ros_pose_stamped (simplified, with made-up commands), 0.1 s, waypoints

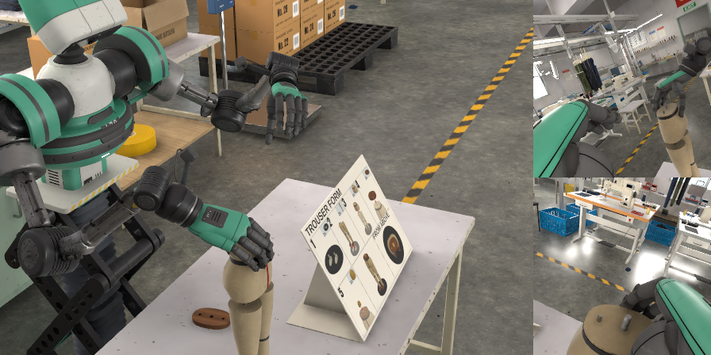R 602 -231 366, 11 43 -90, 99 5 15, 60, tips 15 9 124, 20 83 125, 4 85 125, -12 84 122, -27 81 109. L 506 72 461, 12 -62 -78, -61 57 -55, 96, tips 15 12 123, 21 -106 124, 4 -106 125, -13 -107 122, -28 -104 102. Base. Camera 1194 -1230 1103, -43 78 -45, 88 47 -3
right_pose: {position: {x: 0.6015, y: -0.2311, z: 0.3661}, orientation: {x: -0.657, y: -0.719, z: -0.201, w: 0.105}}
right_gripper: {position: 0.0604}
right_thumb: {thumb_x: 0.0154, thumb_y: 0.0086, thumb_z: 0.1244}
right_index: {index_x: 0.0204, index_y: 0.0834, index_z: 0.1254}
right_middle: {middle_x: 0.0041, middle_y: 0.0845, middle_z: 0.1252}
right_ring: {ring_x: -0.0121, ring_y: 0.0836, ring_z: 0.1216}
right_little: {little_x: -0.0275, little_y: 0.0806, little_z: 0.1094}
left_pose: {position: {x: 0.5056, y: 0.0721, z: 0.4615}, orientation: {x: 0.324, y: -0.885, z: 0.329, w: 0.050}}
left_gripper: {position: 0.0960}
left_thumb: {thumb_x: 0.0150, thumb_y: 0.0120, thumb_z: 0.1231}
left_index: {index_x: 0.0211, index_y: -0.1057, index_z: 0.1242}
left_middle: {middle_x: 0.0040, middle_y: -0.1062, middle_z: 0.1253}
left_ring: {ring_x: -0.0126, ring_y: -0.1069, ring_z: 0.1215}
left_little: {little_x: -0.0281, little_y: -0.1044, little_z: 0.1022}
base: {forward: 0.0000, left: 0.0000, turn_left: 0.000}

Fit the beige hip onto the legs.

right_pose: {position: {x: 0.5998, y: -0.2320, z: 0.3601}, orientation: {x: -0.657, y: -0.718, z: -0.201, w: 0.105}}
right_gripper: {position: 0.0458}
right_thumb: {thumb_x: 0.0161, thumb_y: 0.0396, thumb_z: 0.1187}
right_index: {index_x: 0.0203, index_y: 0.0668, index_z: 0.1236}
right_middle: {middle_x: 0.0039, middle_y: 0.0765, middle_z: 0.1240}
right_ring: {ring_x: -0.0114, ring_y: 0.0788, ring_z: 0.1213}
right_little: {little_x: -0.0275, little_y: 0.0816, little_z: 0.1094}
left_pose: {position: {x: 0.5046, y: 0.0718, z: 0.4622}, orientation: {x: 0.324, y: -0.885, z: 0.329, w: 0.049}}
left_thumb: {thumb_x: 0.0150, thumb_y: 0.0119, thumb_z: 0.1231}
base: {forward: -0.0001, left: -0.0003, turn_left: 0.000}
